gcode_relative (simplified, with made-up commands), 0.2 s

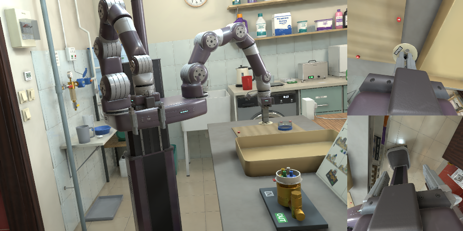R 310 -159 1133, 0 0 -100, 0 -100 0, 94. L 88 575 988, 0 1 -100, 87 -49 -1, 10. Base. Camera 1362 -565 1394, -88 43 -20, 45 89 -11

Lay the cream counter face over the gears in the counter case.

T2 G91 G1 X44.2 Y-29.3 Z9.0 A0.1 B-0.1 C-4.7 S0.0
